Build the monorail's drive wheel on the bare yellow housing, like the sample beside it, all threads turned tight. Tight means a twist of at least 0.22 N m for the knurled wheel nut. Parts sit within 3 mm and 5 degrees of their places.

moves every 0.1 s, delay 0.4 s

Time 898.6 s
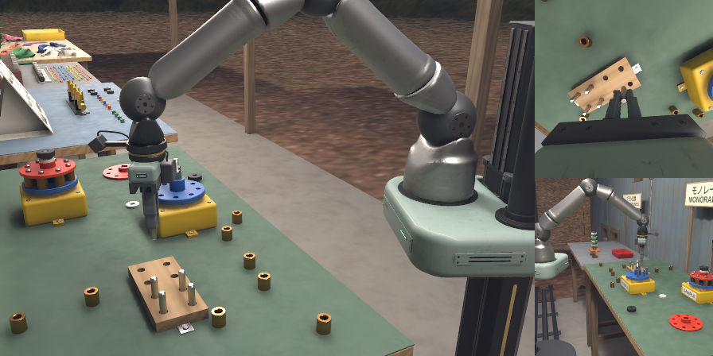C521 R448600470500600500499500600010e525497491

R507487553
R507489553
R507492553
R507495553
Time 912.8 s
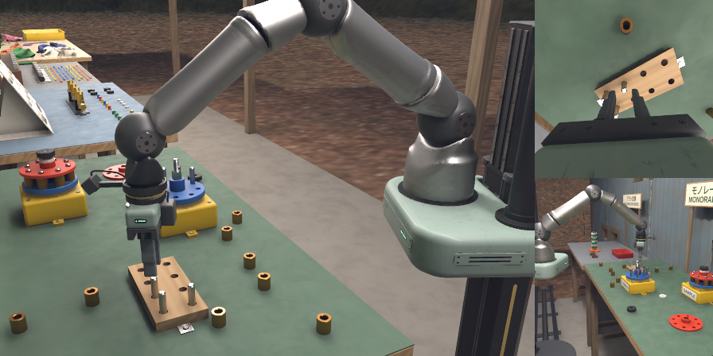C521 R451613441500600500496500600028e521507475

R500507500
R501521501
R501527501
R500517500
R500506500
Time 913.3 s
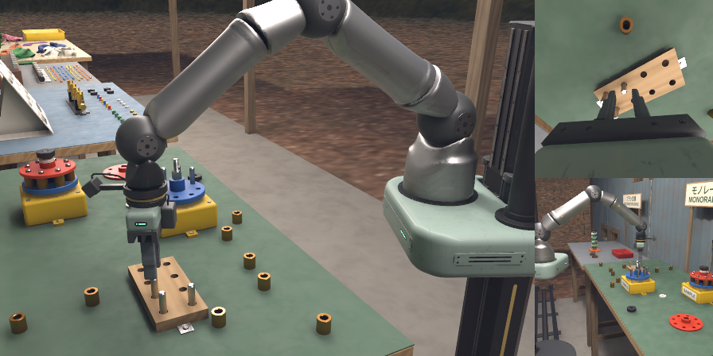C521 R451614441500600500496500600028e520508475

hold
hold
R500500500500500500472
hold
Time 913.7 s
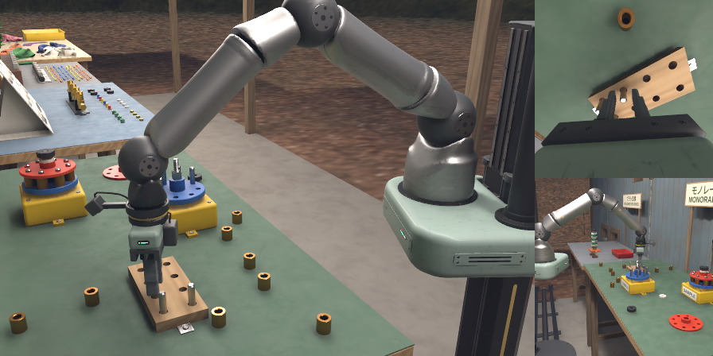C521 R452622442500600500496500600028e518512474

hold
hold
R500498500
R500485502
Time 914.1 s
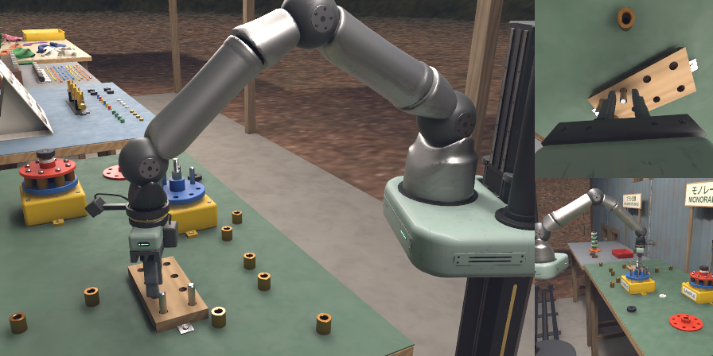C521 R452623442500600500496500600010e518512474

R501470505
R502465518
R504468534
R504473544
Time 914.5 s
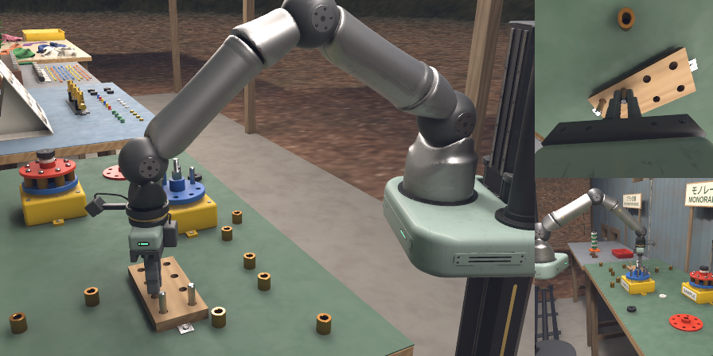C521 R452620442500600500496500600010e519510474

R505478547
R505483549
R505485551
R505487551
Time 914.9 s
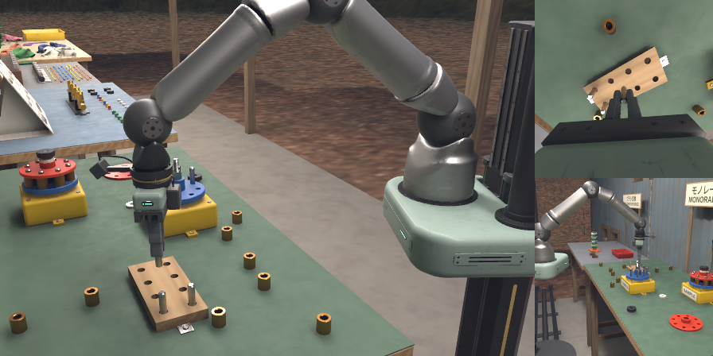C521 R453608452500600500496500600010e523502480

R505489551
R505491551
R505491552
R506493552
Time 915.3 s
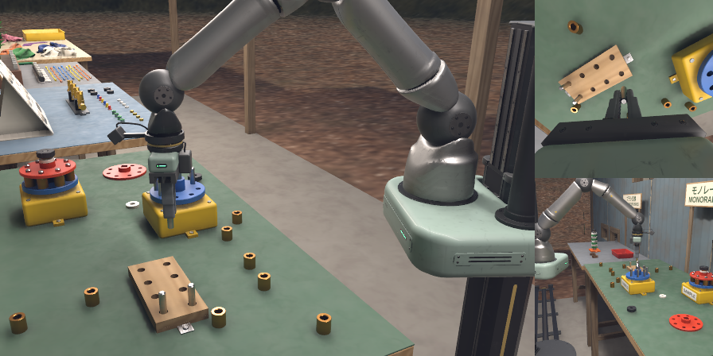C521 R455599477500600500496500600010e530492494

R506494552
R505496552
R505498551
R505503549
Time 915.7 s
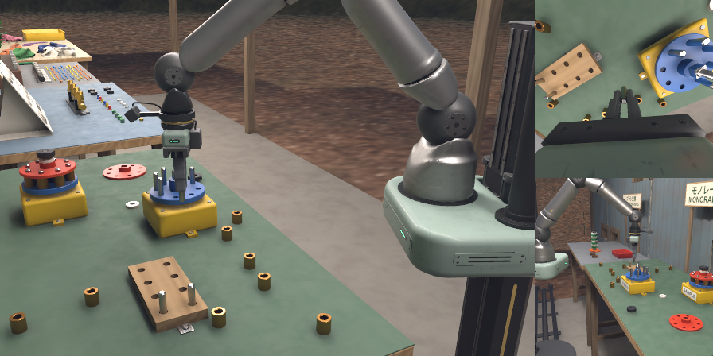C521 R458596500500600500496500600010e534487504

R505508544501500500500
R503512527
R501513510
R500508501
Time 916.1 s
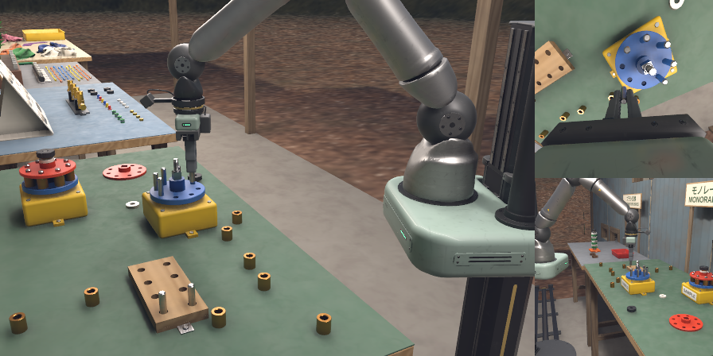C521 R460595522500600499496501600010e535487513

R500503500
hold
hold
R500505500
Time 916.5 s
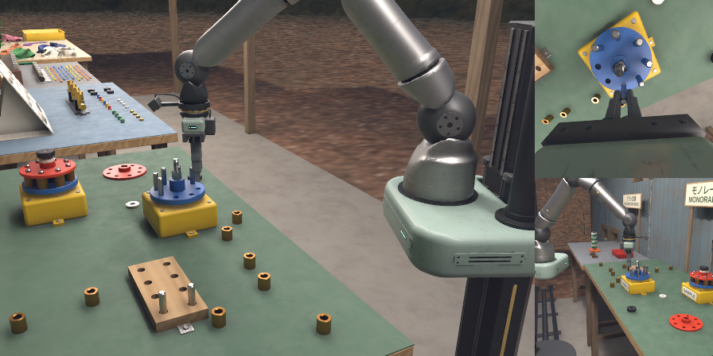C521 R461600529500600500496500600010e534488516

R500510500
R500512500
R500509500
R500508500
R500508500
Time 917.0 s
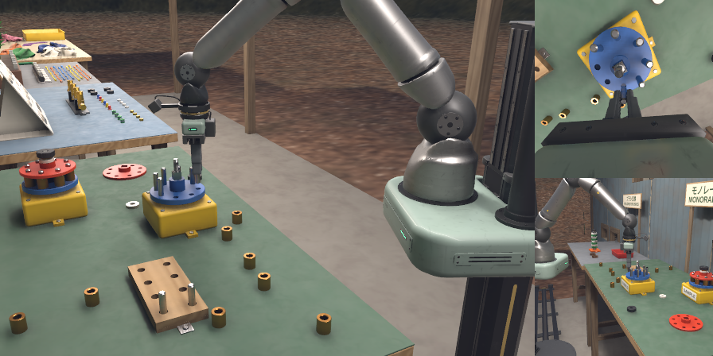C521 R461601529500600500496500600010e532489517

R500505500
hold
hold
hold
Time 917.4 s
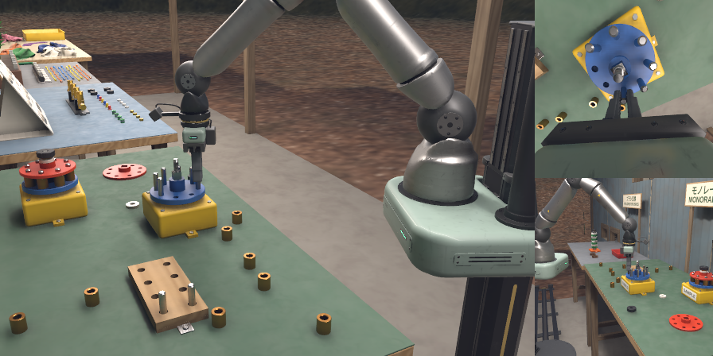C521 R461606529500600500496500600010e531491517

hold
hold
hold
R500500500
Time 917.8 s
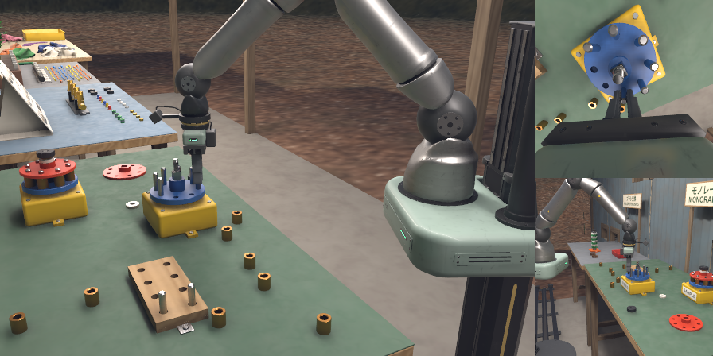C521 R461606529500600500496500600010e531491517

hold
hold
hold
R500500500500500500512
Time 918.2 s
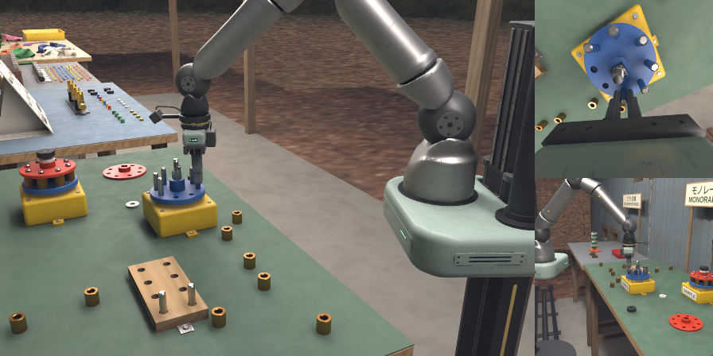C521 R461606529500600500496500600010e531491517

hold
R500500500500500500507
R500490498
R500476495
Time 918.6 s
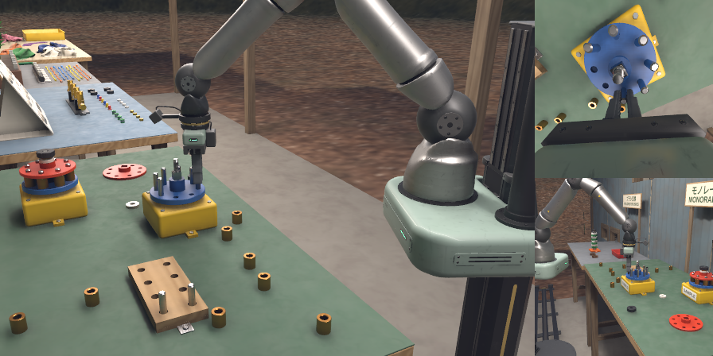C521 R461606529500600500496500600010e531491517

R502475479
R503484459
R504493447
R505497445
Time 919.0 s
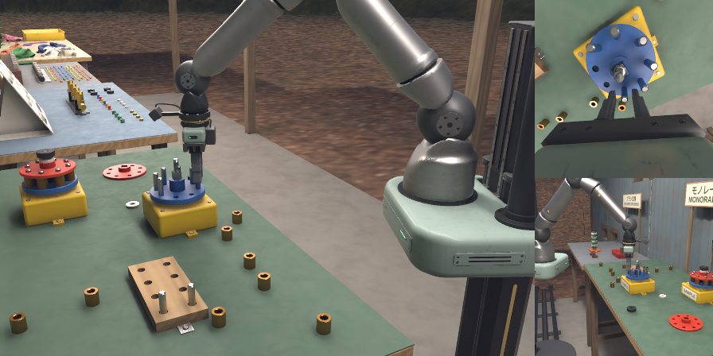C521 R461603528500600500496500600028e532490517

R505500446499499500500
R504502445
R504503445
R504504445
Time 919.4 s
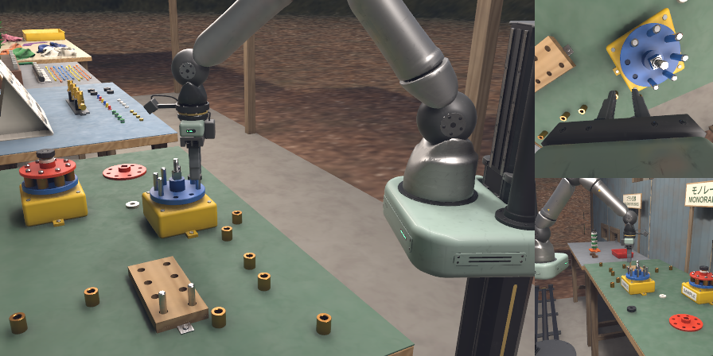C521 R463597508500600501496499600028e536485507

R505505446
R505506446500499500500
R504507446
R504508446
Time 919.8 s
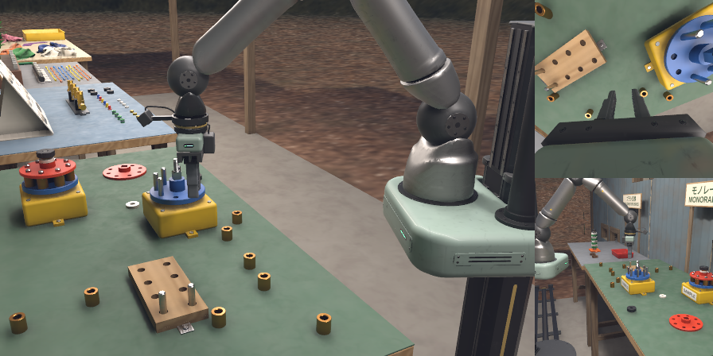C521 R464598483500600500495500600028e536486497

R505510447
R504513448
R504519452500499500500
R504524458
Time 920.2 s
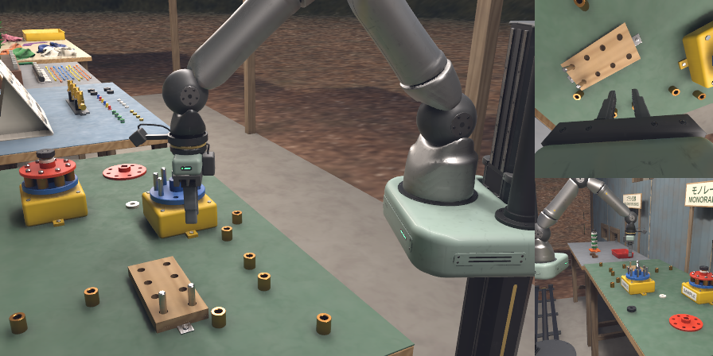C521 R466601460500600500495500600028e535489487

R502523473
R500518489
R500510499
hold
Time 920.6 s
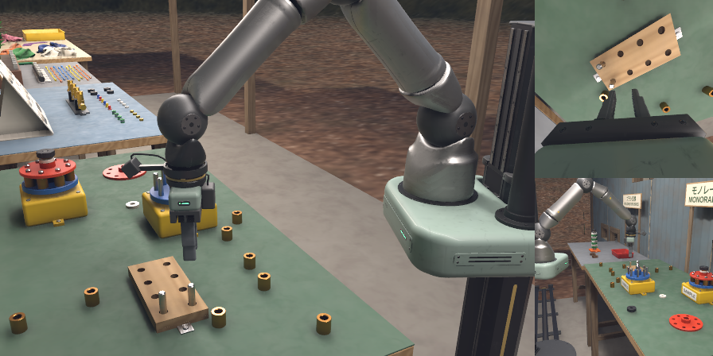C521 R468609439500600501494499600028e531496475

hold
hold
hold
R499515500
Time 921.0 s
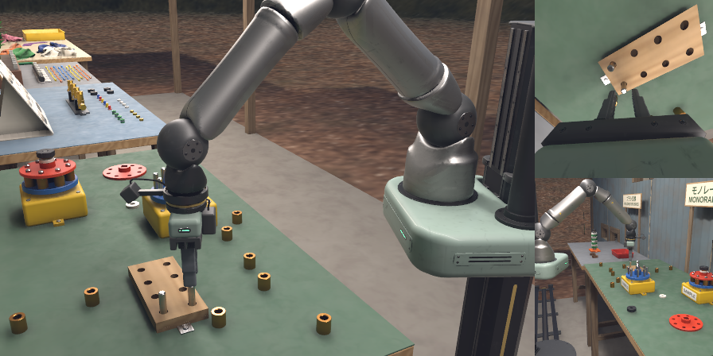C521 R468614436500600500494500600028e529499473

R499529500
R499524500
R500509500
hold
hold
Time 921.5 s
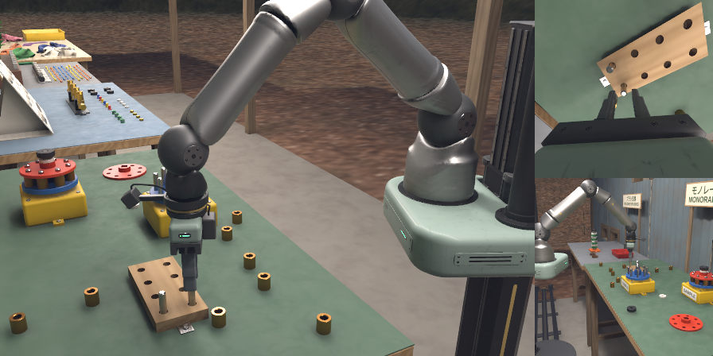C521 R468620436500600500494500600028e527502471

R500500500500500500472
hold
hold
hold
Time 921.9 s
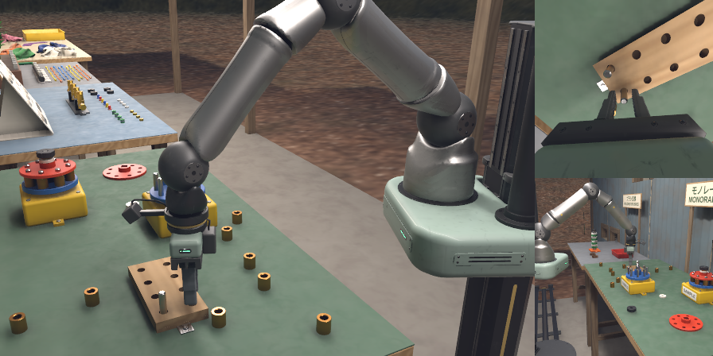C521 R468623436500600500494500600028e526503471

R500498501
R500485502
R499471505
R496465517
R493468530
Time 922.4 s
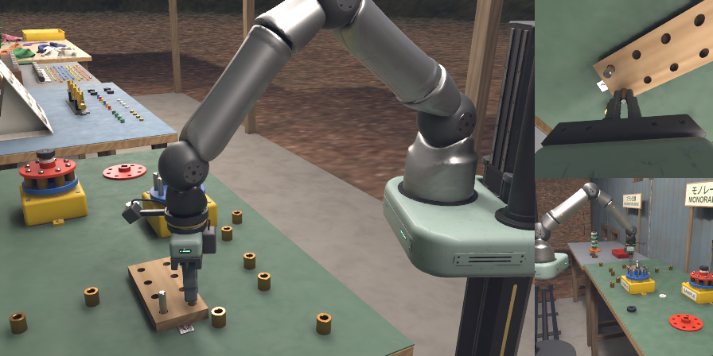C521 R468622436500600500494500600010e526503471

R491473540
R490479543
R489483545
R489485546
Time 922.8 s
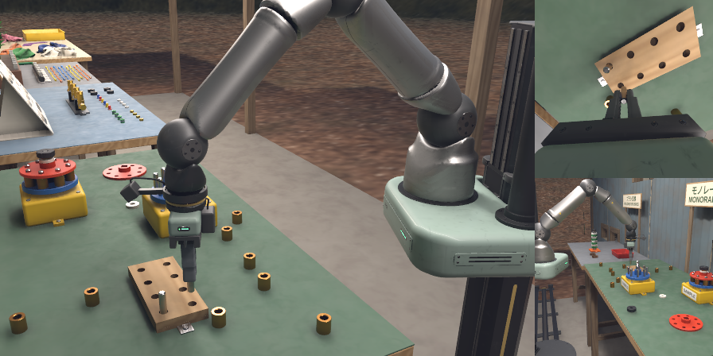C521 R467612439500600500494500600010e529498475

R489487547
R489489548
R489491548
R489491548
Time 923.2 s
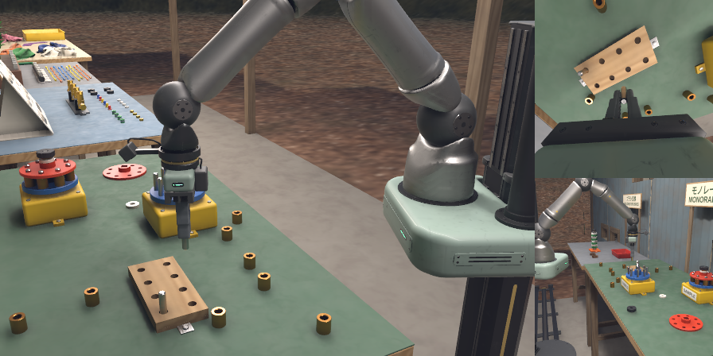C521 R463602460500600500494500600010e532491488

R489492548
R489494549
R489497549
R488499548
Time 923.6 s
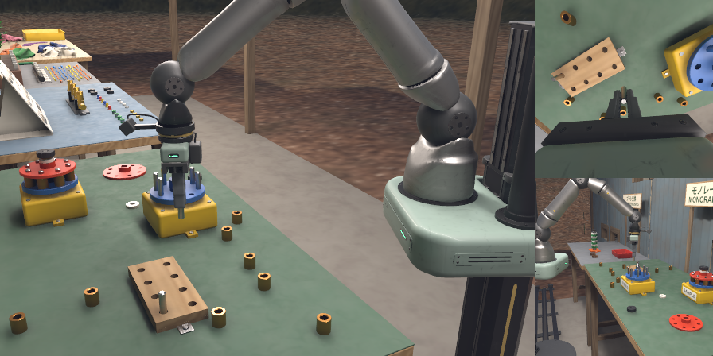C521 R458597481500600500494500600010e532489498

R489503544
R491509539
R495512523
R498512507
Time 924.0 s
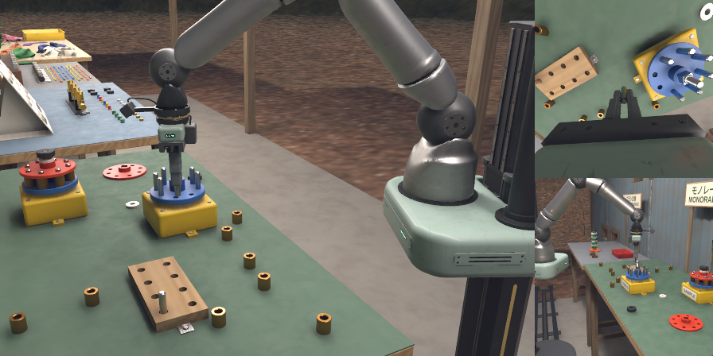C521 R453595503500600500494500600010e530490507

R500508500
hold
hold
hold
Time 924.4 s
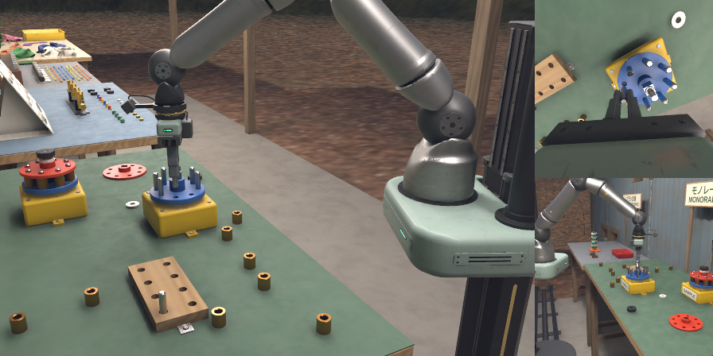C521 R450598516500600500494500600010e527493511

R500505499
R500510499
R500511500
R500509500
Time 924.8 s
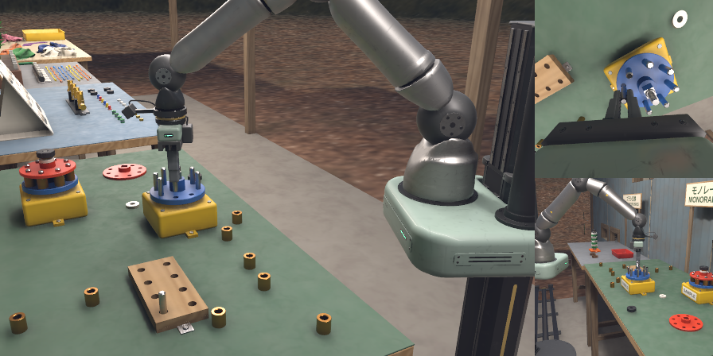C521 R450600516500600500494500600010e527494511

R500508500
R500508500
R500505500
hold
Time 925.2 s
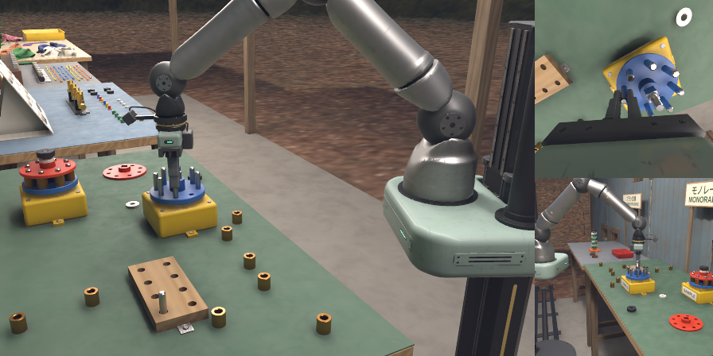C521 R450604516500600500494500600010e525495512

hold
hold
hold
hold
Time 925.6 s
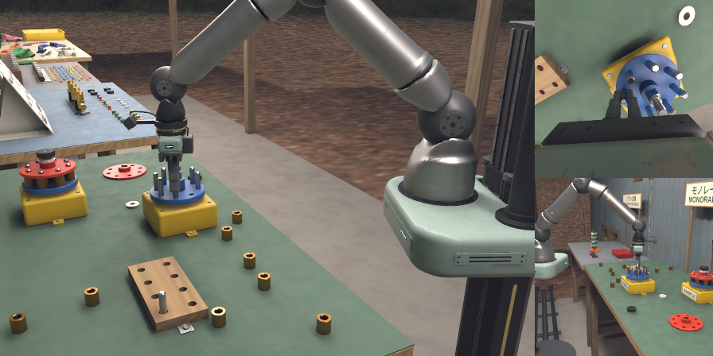C521 R450606516500600500494500600010e524496512

hold
R500500500
hold
hold
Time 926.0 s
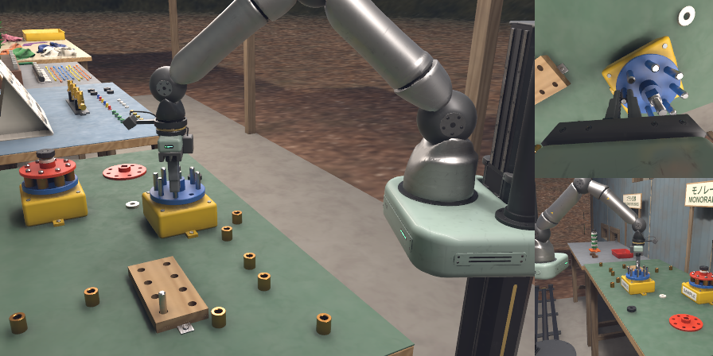C521 R450606516500600500494500600010e524496512

hold
hold
R500500500500500500512
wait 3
R500492500500500500506
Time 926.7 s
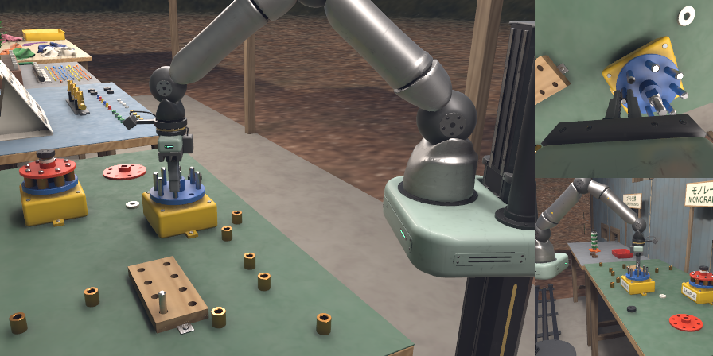C521 R450606516500600500494500600010e524496512

R500478499
R501471488
R502474470
R504483455
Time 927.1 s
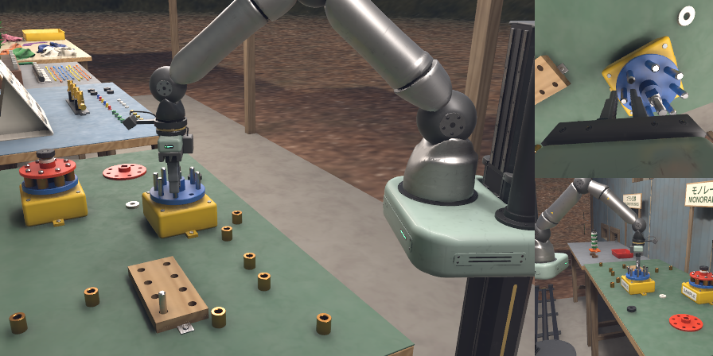C521 R450605516500600500494500600028e525495511

R505491449
R504497448
R504501448
R505504448
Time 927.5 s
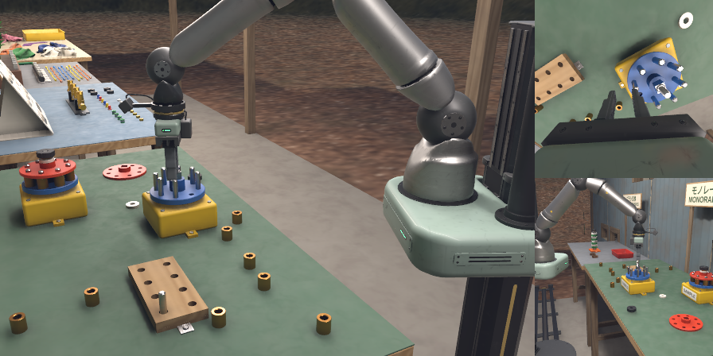C521 R450595507500600500494500600028e529492508

R505506448
R504507448
R504508449
R505510449
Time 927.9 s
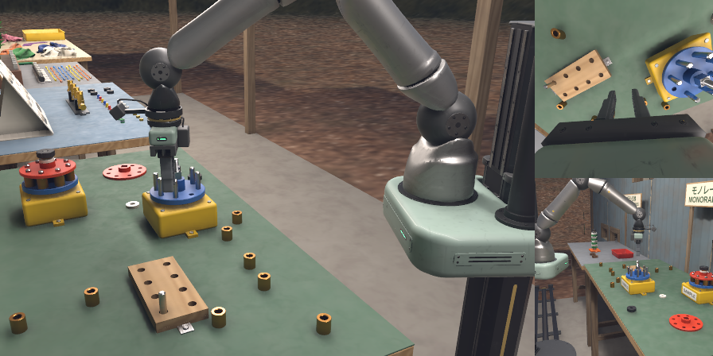C521 R453594482500600500494500600028e530491496

R504511449
R505513449
R504516451
R504521455
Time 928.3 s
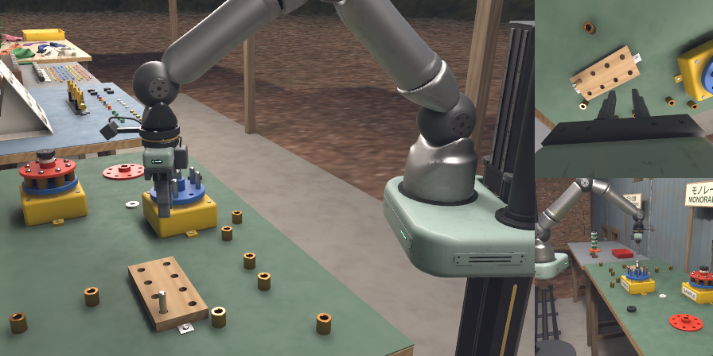C521 R454597462500600500494500600028e529493488

R504527461
R503526473
R501520488
R500511498
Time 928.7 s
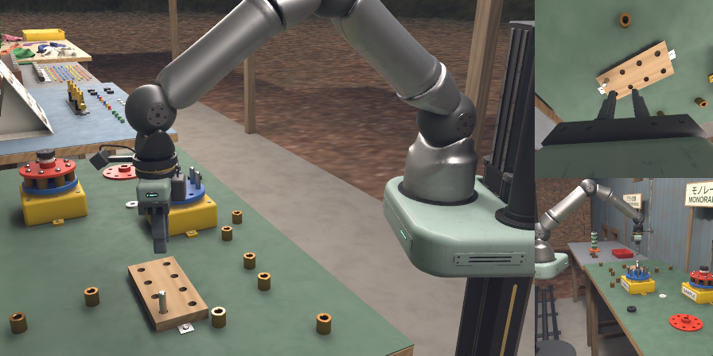C521 R456605437500600501494499600028e526501474

R499504501
hold
R500500500
hold
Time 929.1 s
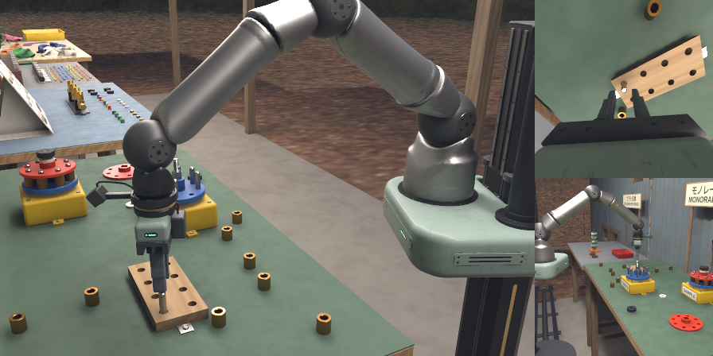C521 R457614430500600500494500600028e523507469

R500508500
R499523500
R499527500
R499516500
hold
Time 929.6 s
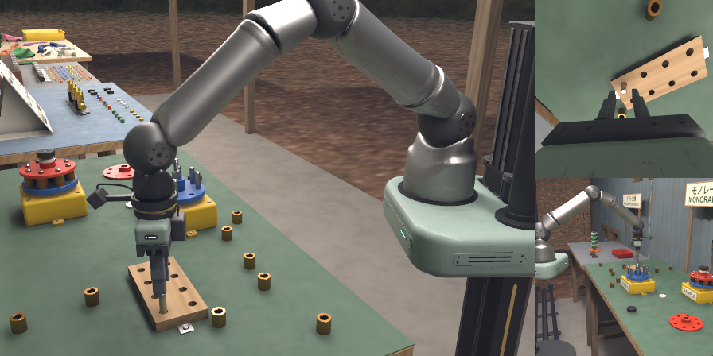C521 R457614430500600500494500600028e523508469

hold
R500500500500500500472
hold
hold
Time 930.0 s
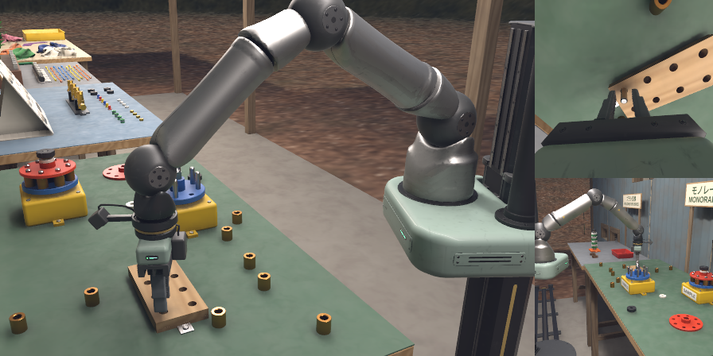C521 R457622430500600500494500600028e521512468

hold
R500498500
R500484502
R500469507
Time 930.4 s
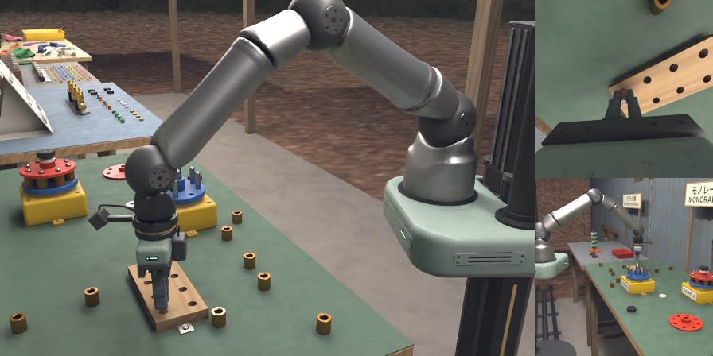C521 R457622430500600500494500600010e521512468

R501464522
R501468537
R500474546
R500479549
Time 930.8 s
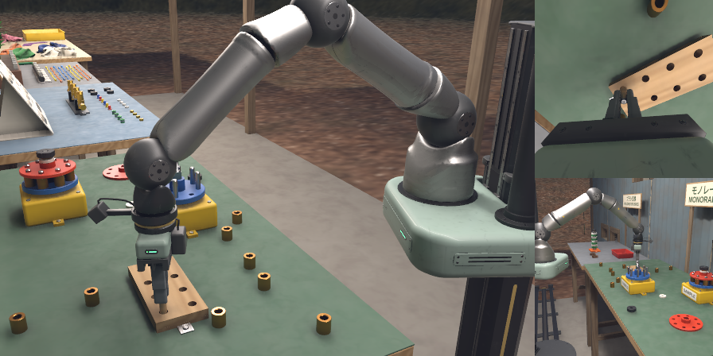C521 R457618431500600500494500600010e522510469

R501483551
R501486552
R500488552
R500489552
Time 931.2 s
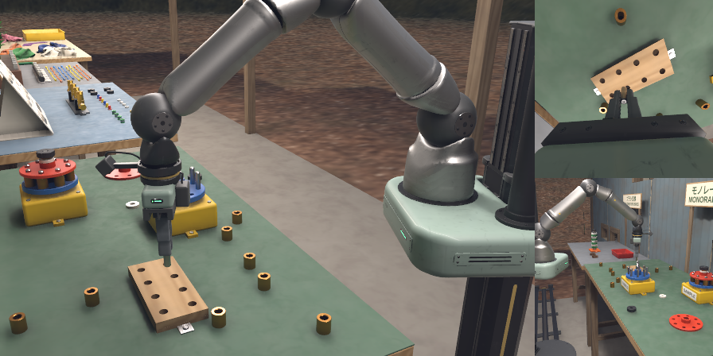C521 R457605447500600500494500600010e526499478

R501490553
R501492553
R500494553
R500494553
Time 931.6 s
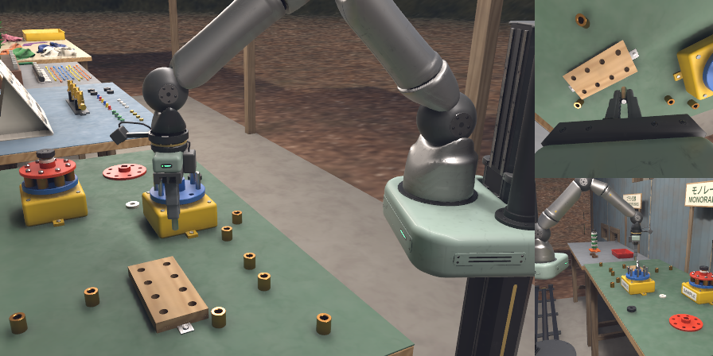C521 R457599470500600500494500600010e530492490

R501496553
R501498552
R500504550
R500509544
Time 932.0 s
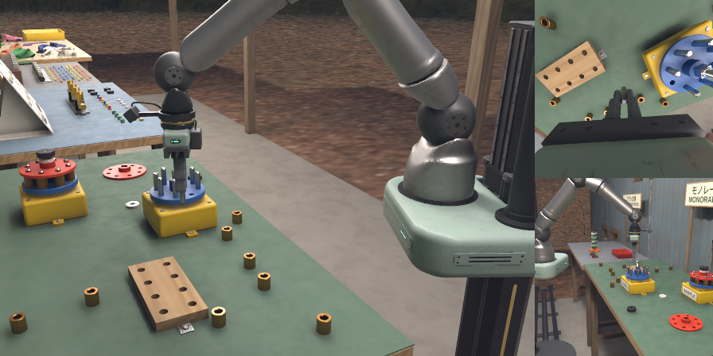C521 R458595497500600500494500600010e534487503

R500512526
R500512509
R500508500
hold
